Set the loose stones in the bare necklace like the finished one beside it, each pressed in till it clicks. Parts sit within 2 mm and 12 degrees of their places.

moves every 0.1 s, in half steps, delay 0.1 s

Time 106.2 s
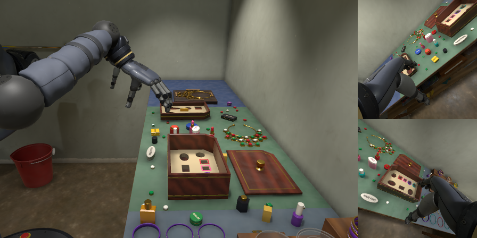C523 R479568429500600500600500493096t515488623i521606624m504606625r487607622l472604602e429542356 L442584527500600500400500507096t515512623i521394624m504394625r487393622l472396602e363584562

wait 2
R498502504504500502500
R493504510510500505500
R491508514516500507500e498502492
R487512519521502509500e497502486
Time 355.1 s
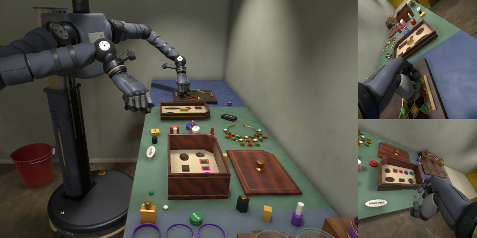C523 R469581441504600497585495448016t517525606i517568608m506544574r490540566l479539560e373546422 L504624625501600495483505598006t516473606i519449608m506456567r490459560l479460554e445537687

L498500502t500505501i500497500
L498498504t500506502i500496500
L500494506t499510501i499483500m500500503r499500502l500500502
L502494506t499511501i498484500m500501504l500500503
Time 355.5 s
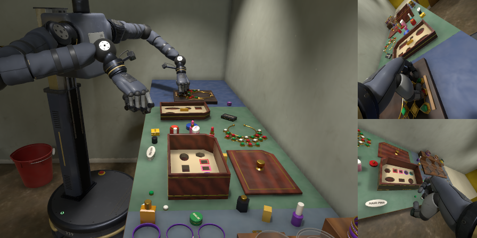C523 R469581441504600497585495448016t517525606i517568608m506544574r490540566l479539560e373546422 L503624626501600495483505598013t515478607i519445608m507456568r491459561l479460554e444537687

L502494506t499509500m499501505
Lt501503500r500500502l500500502
L500498504r500500502l500500502
Lt501496499r500500502
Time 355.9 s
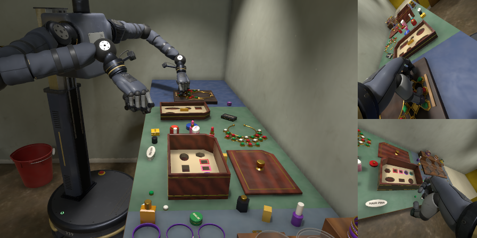C523 R469581441504600497585495448016t517525606i517568608m506544574r490540566l479539560e373546422 L504623627501600495483505598028t515487608i517430608m506457573r490459564l479460558e443536687

Lt502494499
Lt501493499m500500501r500501501l500501501
Lt501493500r500501501
Lt500495500
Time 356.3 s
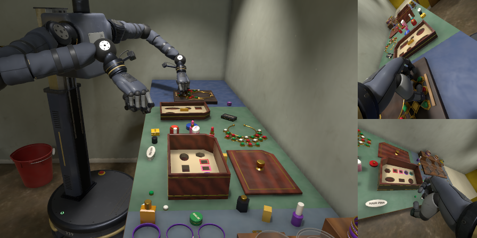C523 R469581441504600497585495448016t517525606i517568608m506544574r490540566l479539560e373546422 L504623627501600495483505598022t517480607i517430608m506457574r490459565l478461559e443536687

Lt500498500i500504500
L500500498500502500500t500497500
L500502496t501497500
L500502496t501496500
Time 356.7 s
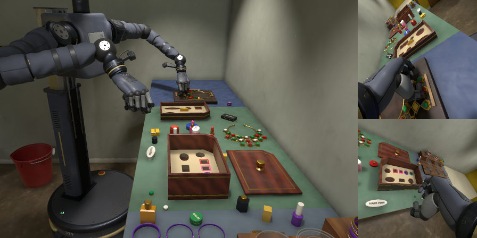C523 R469581441504600497585495448016t517525606i517568608m506544574r490540566l479539560e373546422 L503623627501600495484505599015t517476607i517434608m506457574r490460566l478461560e443536687

L498504498t500500499i500501499
Lt500498499i501504499m500499498r500500498l501500499
Lt500501500i500501500m500499500r500500501l501500500
Lt500498499i500503499m500500499r500500499l500500499
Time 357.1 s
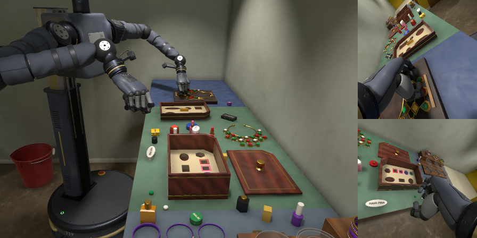C523 R469581441504600497585495448016t517525606i517568608m506544574r490540566l479539560e373546422 L503624626501600495484505599012t517473606i518436607m506456573r490460565l479461559e444536687

Lt500499500i499498500m500500501r500500501l500500501
hold
Li500498501
L500500500t500497501i500504501
L500506500500502500500t500495500
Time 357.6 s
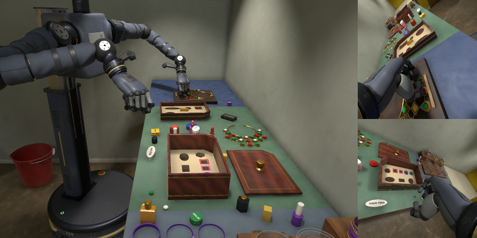C523 R469581441504600497585495448016t517525606i517568608m506544574r490540566l479539560e373546422 L503624626501600495484505599012t517472606i518434608m506456574r490460566l479461560e444536687

L500510500i500505500
L500508500i501506500
Lt500503500i501506500
Li501506499
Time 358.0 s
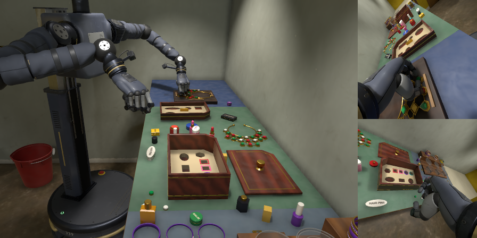C523 R469581441504600497585495448016t517525606i517568608m506544574r490540566l479539560e373546422 L503624626501600495485505599004t517468606i518441608m506456574r490460566l479461560e444537687

Li500506499
Li500505500
Lt500500501i500501499l500500499
Lt501497499i501502497m500500498r500500498l500500498
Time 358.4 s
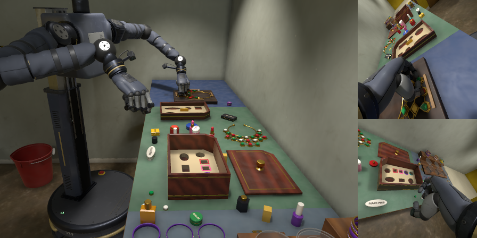C523 R469581441504600497585495448016t517525606i517568608m506544574r490540566l479539560e373546422 L503624626501600495485505599004t517470606i519446609m506457574r490460566l479461560e445537687

Lm500500497r500500497l501500497
Lt501496499i501504499m500500497r500500497
L498502500500508500500t500497499m500500497r500500497l501499497
L498502500500516500500i500505498m500500497r500500497
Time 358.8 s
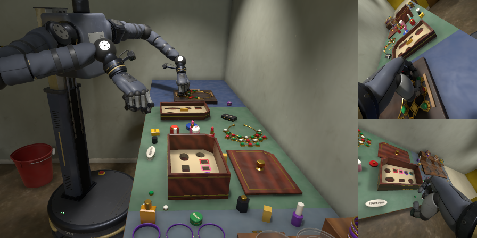C523 R469581441504600497585495448016t517525606i517568608m506544574r490540566l479539560e373546422 L504624626501600495485505599003t518468606i519444608m506456571r490460563l479461557e444537687

L498502498500526500500m500500497r500500497l500500498
L498502500500534500500m500500497r500500497l500500498e525502489
L498504500498538500500
L498504500500538500500m500500497r500499498l500499498
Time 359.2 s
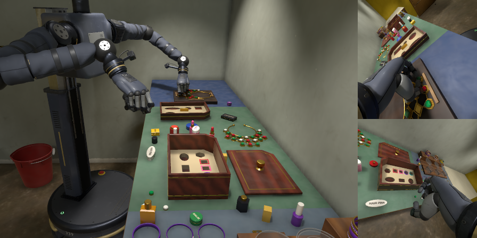C523 R469580441504600497585495448016t517525606i517568608m506544574r490540566l479539560e373546422 L503624626500600495506505600002t518468606i519444609m506456567r490460559l479460554e448538685

L498504500500536500500
L498502500500534500500t500498499i501505498m500499499r500499499l500499499
L498502500500528500500r499498499
L498502500500522500500t500497498
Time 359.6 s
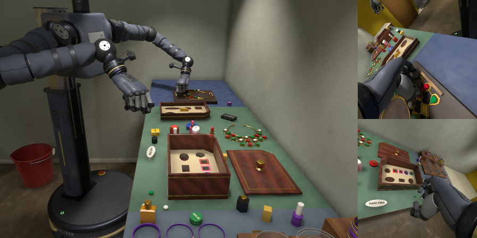C523 R469581441504600497585495448016t517525606i517568608m506544574r490540566l479539560e373546422 L503625626499600495531505595002t518467606i519445608m506456565r490459558l478459552e453540682

Li501506497
hold
hold
L498502500t500499499i501503498
L498500500t501500500i500501500
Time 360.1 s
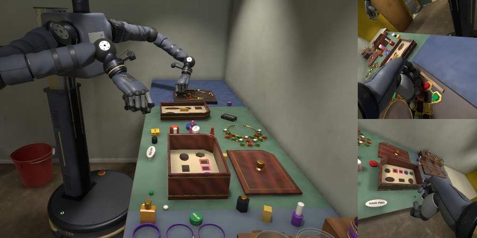C523 R469581441504600497585495448016t517525606i517568608m506544574r490540566l479539560e373546422 L503625626499600495538505593002t518467606i518444609m506455565r490458557l478459552e455540681

Lt500502500i500498500
L498498500t500503500i499497500
L500492502t500505500i500495500
L504486504t500506501i499491500m500500502r500500502l500500502
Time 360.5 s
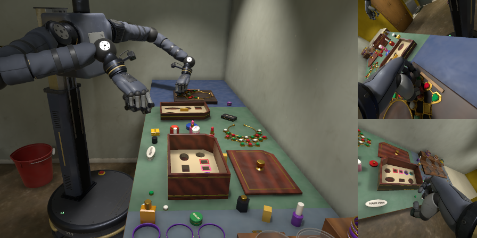C523 R469581441504600497585495448016t517525606i517568608m506544574r490540566l479539560e373546422 L503625626498600495538505593005t518468606i518443609m506455565r490458557l478459552e455540681

L504488502t499502500i499493499m500501505r500500503
Lm500501507r500500504l501503503
L500500500r500502506l501502503
Lt500499500m500500504r500502504l501501503
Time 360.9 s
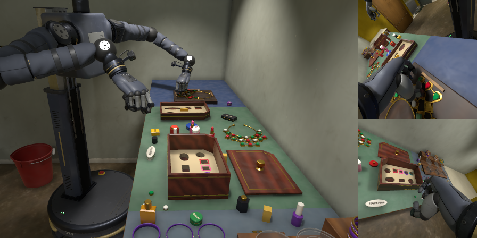C523 R469581441504600497585495448016t517525606i517568608m506544574r490540566l479539560e373546422 L503623627499600495537505593012t517473607i517435608m506456570r490458560l478460555e454540681

Lt500496500i500504500m500500503r500501504l500500504
Lt501495500i501505500
L498500498502500502500t500496500i500505500
Li501505500
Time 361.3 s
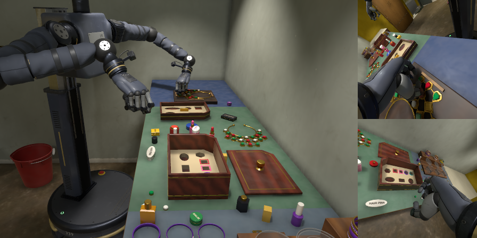C523 R469581441504600497585495448016t517525606i517568608m506544574r490540566l479539560e373546422 L503623627499600495537505593007t517469607i518437608m506457574r490460566l478461559e454540681

Lt500499500i501505500
L500502500t500498500i501505500
Lt500497500i500505500
Lt500497500i500505500
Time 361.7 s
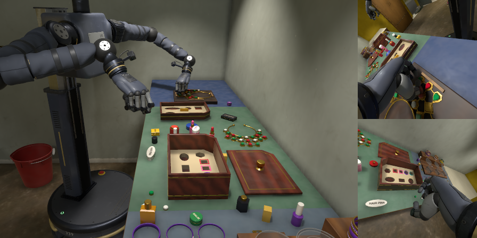C523 R469581441504600497585495448016t517525606i517568608m506544574r490540566l479539560e373546422 L503623627498600496537505593002t517466607i519443608m506457574r490460566l478461560e455540681

L500502500t500497500i500505500
L500506500t500497499
L500512500t500497499i500502499
L500514500t500496500
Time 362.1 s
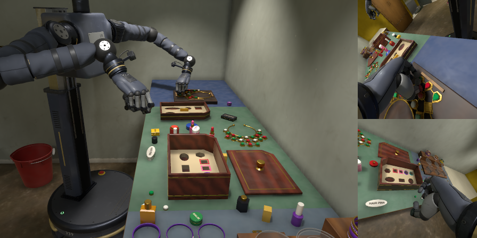C523 R469581441504600497585495448016t517525606i517568608m506544574r490540566l479539560e373546422 L503623627498600496537505593000t518463607i519449608m506457574r490460566l478461560e455540681

L500518502
L500522502t500497501
L500524502t500497501
hold
